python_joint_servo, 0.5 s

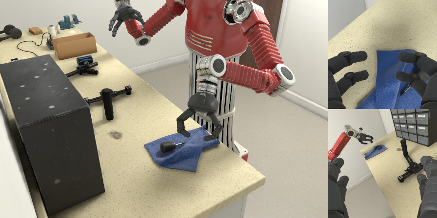R joints 36 32 -11 127 85 -70 96, 468 -76 270, 34 91 -26, 85 -41 -33, 126, tips 18 -74 147, 18 74 147, -18 74 147, -18 -74 147. L joints 29 56 -5 97 -147 87 -44, 568 598 91, 50 38 -78, 65 -76 5, 46, tips 18 31 131, 18 -31 130, -18 -31 130, -18 31 131. Torso joints 456. Camera 1020 1176 666, -43 -73 -53, -85 52 -3
right.servo_j([0.624, 0.558, -0.184, 2.222, 1.482, -1.222, 1.668])
right.gripper.move(0.126)
right.move_thumb(0.018, -0.074, 0.147)
right.move_index(0.018, 0.074, 0.147)
right.move_middle(-0.018, 0.074, 0.147)
right.move_ring(-0.018, -0.074, 0.147)
left.servo_j([0.498, 0.980, -0.095, 1.697, -2.569, 1.515, -0.766])
left.gripper.move(0.046)
left.move_thumb(0.018, 0.031, 0.131)
left.move_index(0.018, -0.031, 0.130)
left.move_middle(-0.018, -0.031, 0.130)
left.move_ring(-0.018, 0.031, 0.131)
torso.move(0.456)

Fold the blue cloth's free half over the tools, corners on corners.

right.servo_j([0.619, 0.558, -0.184, 2.219, 1.483, -1.220, 1.662])
left.servo_j([0.604, 0.941, -0.180, 1.579, -2.633, 1.547, -0.691])
left.gripper.move(0.047)
left.move_thumb(0.018, 0.031, 0.132)
torso.move(0.457)
